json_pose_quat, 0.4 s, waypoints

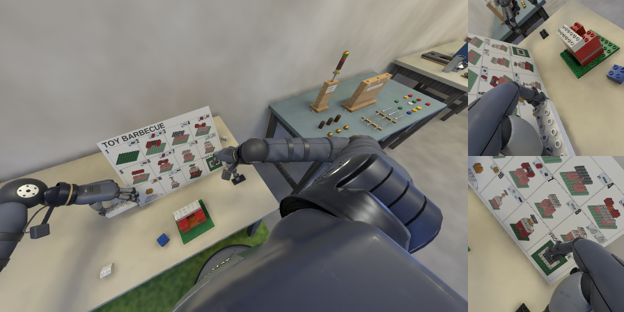R 398 -219 124, 0 0 -100, 97 23 0, 96, tips 15 -13 123, 24 106 124, 6 107 125, -10 40 66, -22 39 60. L 503 162 119, 1 0 -100, 11 99 0, 91, tips 15 8 124, 23 -98 126, 7 -98 125, -10 -42 56, -22 -42 51. Base. Head -37 53. Camera 110 -44 664, 48 -36 -80, -60 -80 0
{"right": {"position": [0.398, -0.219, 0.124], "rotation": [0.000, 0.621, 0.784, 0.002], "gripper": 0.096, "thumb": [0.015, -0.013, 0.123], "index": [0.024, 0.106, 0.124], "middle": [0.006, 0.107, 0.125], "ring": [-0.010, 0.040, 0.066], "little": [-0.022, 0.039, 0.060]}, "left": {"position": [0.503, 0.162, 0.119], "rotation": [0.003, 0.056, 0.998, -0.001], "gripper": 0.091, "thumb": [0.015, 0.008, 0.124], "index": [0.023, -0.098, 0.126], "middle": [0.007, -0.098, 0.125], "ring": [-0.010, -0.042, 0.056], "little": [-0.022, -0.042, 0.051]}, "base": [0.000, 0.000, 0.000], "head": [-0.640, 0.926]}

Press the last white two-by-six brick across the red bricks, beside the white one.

{"right": {"index": [0.023, 0.107, 0.124], "little": [-0.021, 0.039, 0.060]}, "left": {"position": [0.422, 0.082, 0.138], "rotation": [0.001, 0.055, 0.998, -0.004], "gripper": 0.076, "thumb": [0.016, -0.025, 0.127], "index": [0.022, -0.084, 0.128], "middle": [0.006, -0.079, 0.124], "ring": [-0.010, -0.043, 0.056]}, "base": [0.000, 0.000, 0.001], "head": [-0.638, 0.925]}
